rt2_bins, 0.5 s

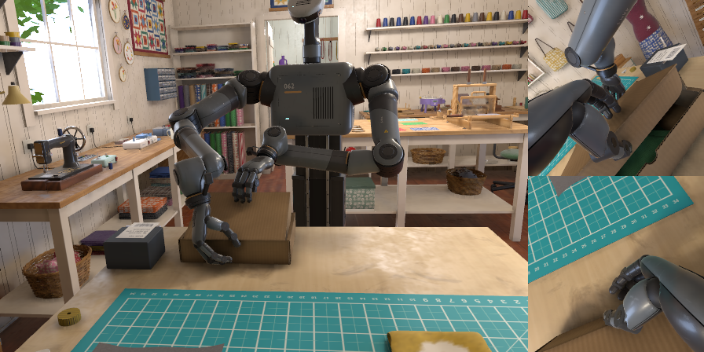R 648 -122 48, -22 74 -64, 64 -39 -67, 26, tips 17 25 123, 25 68 125, 6 68 125, -14 68 121. L 448 -141 122, 33 -9 -94, -91 23 -34, 49, tips 17 -14 123, 27 -80 125, 6 -80 125, -16 -80 121. Base. Camera 1529 218 470, -93 -26 -24, -26 97 -4

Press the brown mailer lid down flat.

0 128 128 128 128 128 128 151 128 128 128 128 128 128 128 128 128 128 128 128 126 127 123 126 121 129 166 128 128 128 128 128 128 128 128 128 128 128 128 128 128 128
